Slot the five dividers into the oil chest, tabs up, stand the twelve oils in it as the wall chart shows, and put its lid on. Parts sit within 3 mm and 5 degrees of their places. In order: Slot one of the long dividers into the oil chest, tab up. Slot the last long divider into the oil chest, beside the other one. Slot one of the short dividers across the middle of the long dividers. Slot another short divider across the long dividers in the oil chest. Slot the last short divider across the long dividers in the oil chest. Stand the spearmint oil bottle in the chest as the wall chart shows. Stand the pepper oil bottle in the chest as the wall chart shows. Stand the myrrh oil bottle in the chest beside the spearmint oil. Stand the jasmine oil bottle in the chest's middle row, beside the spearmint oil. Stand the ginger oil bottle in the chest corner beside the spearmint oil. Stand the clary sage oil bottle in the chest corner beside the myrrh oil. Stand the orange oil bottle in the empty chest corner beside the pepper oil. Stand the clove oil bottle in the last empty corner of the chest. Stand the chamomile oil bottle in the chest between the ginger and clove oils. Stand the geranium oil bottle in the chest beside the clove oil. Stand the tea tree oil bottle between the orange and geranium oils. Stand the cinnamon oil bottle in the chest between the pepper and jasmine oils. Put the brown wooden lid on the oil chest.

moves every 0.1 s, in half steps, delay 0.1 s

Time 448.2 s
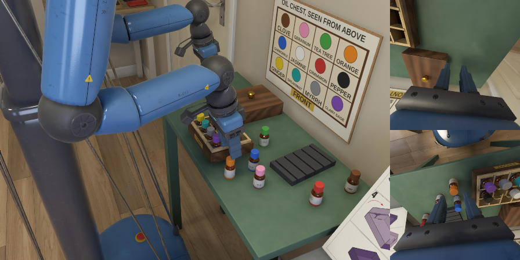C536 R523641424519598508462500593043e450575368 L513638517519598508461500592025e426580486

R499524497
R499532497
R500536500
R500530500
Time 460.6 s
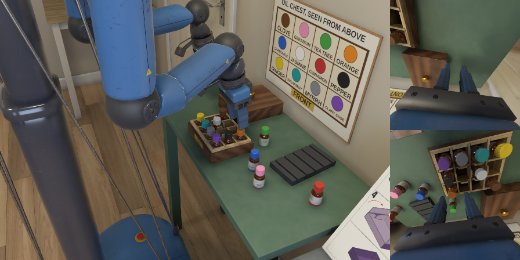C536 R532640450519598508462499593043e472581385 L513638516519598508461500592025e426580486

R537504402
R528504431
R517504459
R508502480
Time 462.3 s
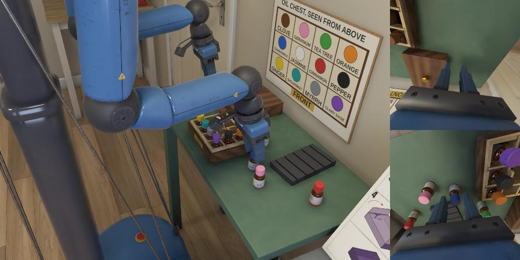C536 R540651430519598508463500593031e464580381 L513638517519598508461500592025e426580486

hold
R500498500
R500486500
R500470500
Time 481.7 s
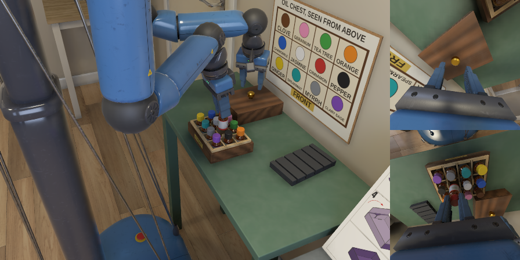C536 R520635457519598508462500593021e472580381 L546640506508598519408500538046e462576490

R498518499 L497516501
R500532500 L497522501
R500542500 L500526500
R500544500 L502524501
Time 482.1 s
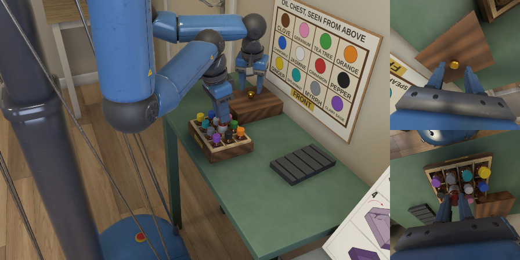C536 R519641457519598508462500593021e472580381 L546644506508598519408500538046e462576490

R500538500 L500524500
R500526500 L498520499
R498514499501500498510 L498512499500500500460
R498506499501500498505 L500506500500500500460
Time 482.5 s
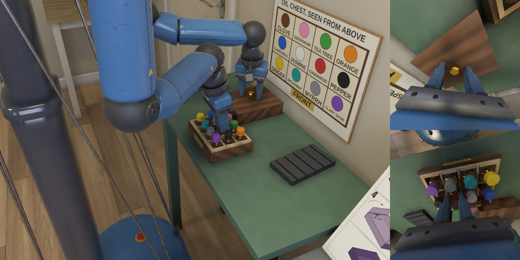C536 R519648457520598508462500593021e472580382 L546649506508598519408500538046e463576490

L500502500500500500460
L500500500500500500460
hold
hold
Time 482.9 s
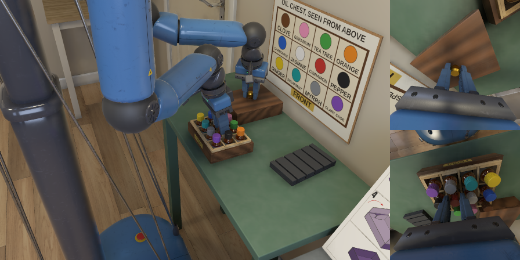C536 R519648457520598508462500593026e472580382 L546650506508598519408500538023e464576490

R500496500 L500496500
R500482500 L500484500
R501466496500500500540 L500466500
R505456476500500500540 L498434499
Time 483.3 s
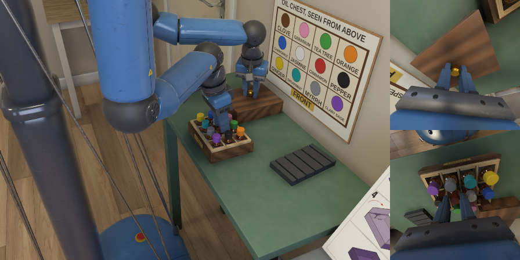C536 R519646457520598508462500593026e472580381 L546647506508598519408500538023e463576490

R513454452500500500540 L497408497500502500500
R523470419500500500540 L491410482500514500500
R529488394500500500540 L481430467500530500500
R533498380498500499540 L472458456500544500500
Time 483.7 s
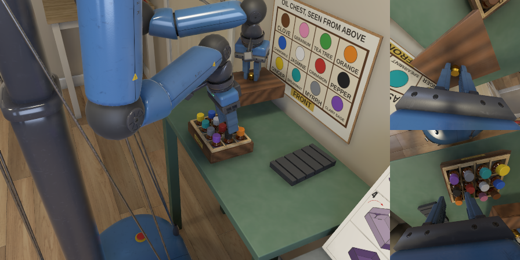C536 R523638444519598509462499592054e466579375 L545630503510598518411500545023e460577490

R532500382498500499533 L467480450500554500500
R529500392 L466494448500558500500
R525500407 L467498446500558500500
R518502434 L466500448500558500500
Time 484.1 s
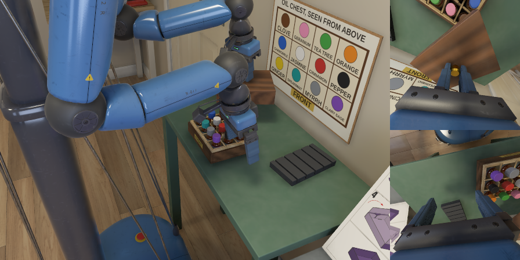C536 R530638419519598509462499592094e451576374 L538626492516598513437500578023e450579488

R513502458 L466500448500558500500
R507500479 L467500446500558500500
L465498443500558500500
L463498443499558502500
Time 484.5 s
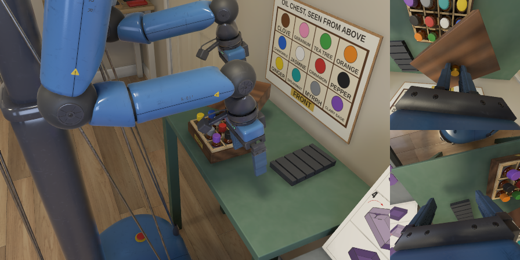C536 R532638411519598508462500592094e446575378 L530626480521598505478500597023e440581488

L465500445500558500500
L464502447500556500500
L464506449500554500500
L468526454497542501500
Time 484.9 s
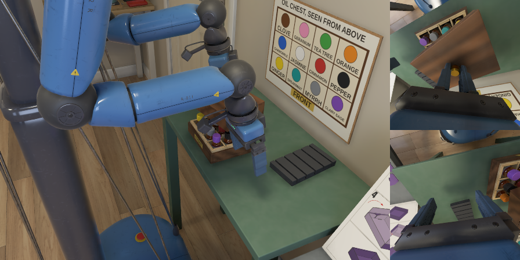C536 R532638411519598508462500592094e446575378 L522626468521598496522499598023e434581489

L476544463497528501500
L488544479500514500500
L495534494
L498518499
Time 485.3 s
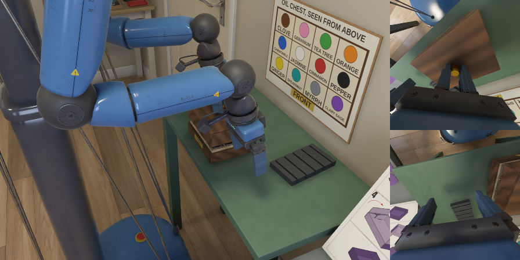C536 R532638411519598508462500592094e446575378 L518635461519598492540500592023e430581490

hold
R500500500 L499498502
hold
hold
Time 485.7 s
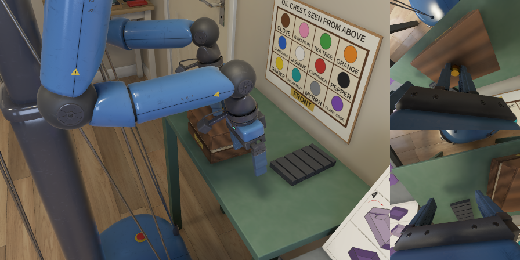C536 R532638411519598508462500592094e446575378 L518637461519598492539500592023e430581490

hold
L501500498
hold
hold
L500498500
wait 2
L502504501
L504508501
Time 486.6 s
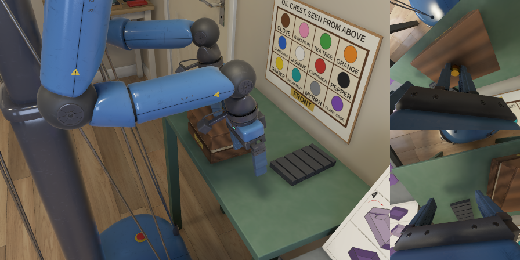C536 R532638411519598508462500592094e446575378 L518637461519598492539500592023e430581490

L502510501
L500510500
L500510500
L500508500
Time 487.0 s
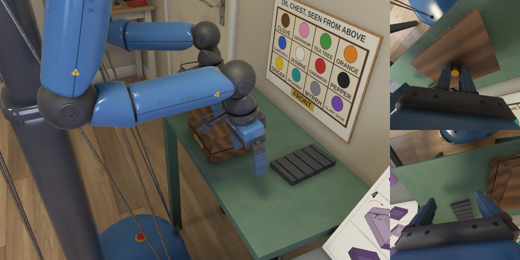C536 R532638411519598508462500592094e446575378 L518639461519598492539500592023e431581490

L500506500
L500504500
hold
hold
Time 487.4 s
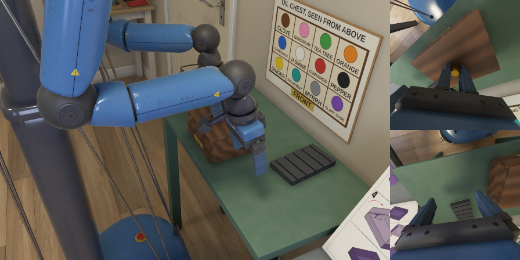C536 R532638411519598508462500592094e446575378 L518641461520598492539500592023e431581490

L500504500499500502519
hold
hold
hold
hold
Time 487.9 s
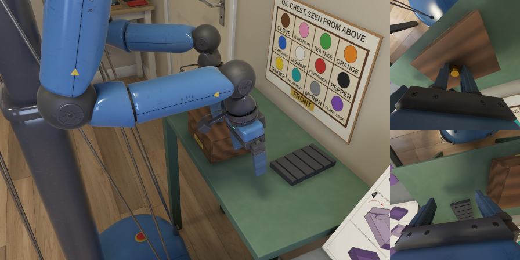C536 R532638411519598508462500592094e446575378 L518641461519598492539500592042e431581490

hold
L498490499
L498474499
L496454505500500500540
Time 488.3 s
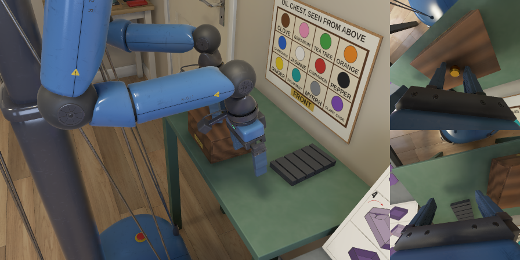C536 R532638411519598508462500592094e446575378 L518641461519598492539500592042e431581490

L489436515500500500540
L472438535500500500540
L449462564502500501540
L438484577502500501540
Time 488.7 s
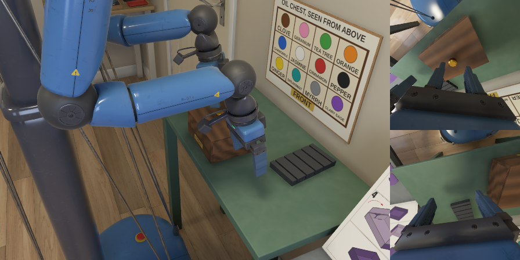C536 R532638411519598508462500592094e446575378 L515628465519598492539500592053e427580491

L439496575500500500526
L451500562
L469502540
L485502521
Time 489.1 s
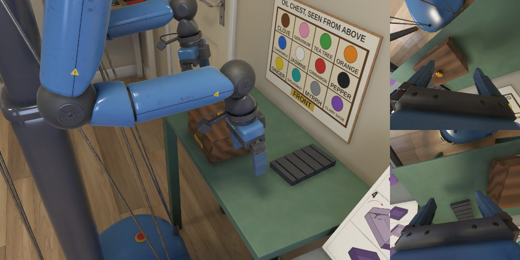C536 R532638411519598508462500592094e446575378 L502626482519598491539500592093e411578489

L495500509
hold
hold
hold
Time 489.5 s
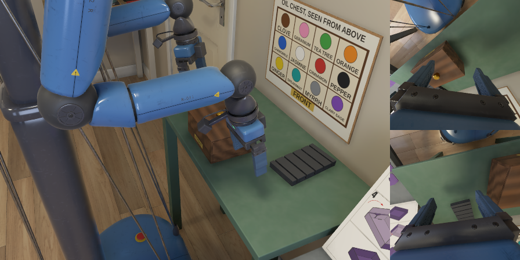C536 R532638411519598508462500592094e446575378 L501626484519598492539500592093e410577489

hold
hold
hold
hold
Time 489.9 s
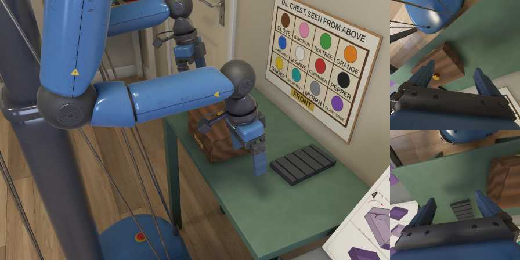C536 R532638411519598508462500592094e446575378 L501626484519598492539500592093e410577489

hold
hold
hold
hold
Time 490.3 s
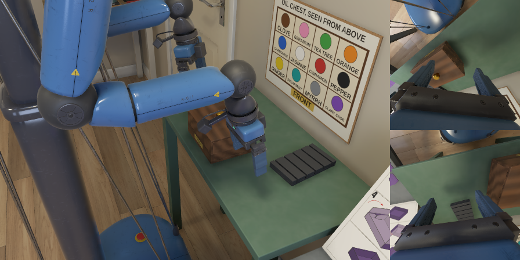C536 R532638411519598508462500592094e446575378 L501626484519598492539500592093e410577489

hold
hold
hold
hold
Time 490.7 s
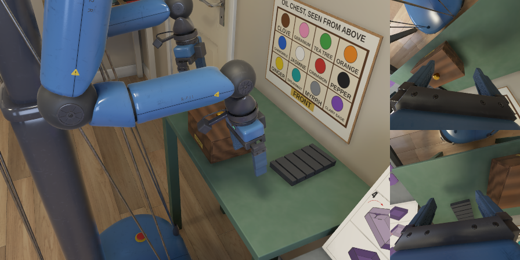C536 R532638411519598508462500592094e446575378 L501626484519598492539500592093e410577489

done
